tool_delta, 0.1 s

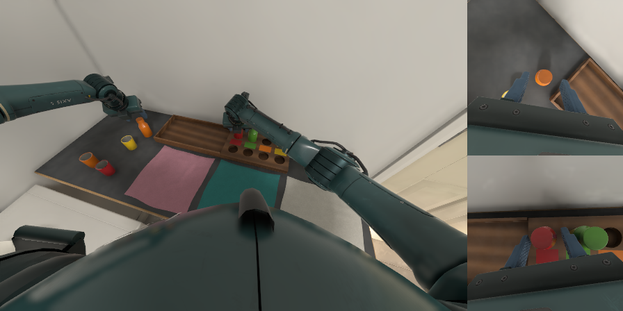R 22 463 516, 5 86 50, 99 0 -10, 58. L -410 412 535, -13 86 49, 96 -1 26, 58. Base. Head 6 52. Camera 530, 0 78 62, 100 0 0

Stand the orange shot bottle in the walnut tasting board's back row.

R506499476500500500500 L499500504 B500500500
